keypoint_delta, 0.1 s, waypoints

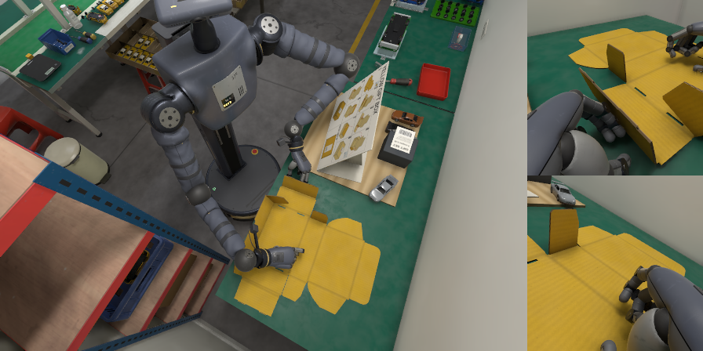R 43 1006 136, 28 92 27, 96 -26 -11, 31, tips 15 15 108, 16 78 107, 6 43 75, -10 40 66, -22 39 59. L 67 986 410, -36 80 -47, -74 5 67, 21, tips 15 -29 123, 23 -64 124, 6 -66 124, -10 -40 65, -21 -40 59. Base. Camera 1815, -5 91 41, 100 6 0

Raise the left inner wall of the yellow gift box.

R497513499497501503506498502t496496499i499500500m500500500r500500500l500500500 L499489487512501496489504516t501494499i500501499m500503499r500500500l501500499 B500500500
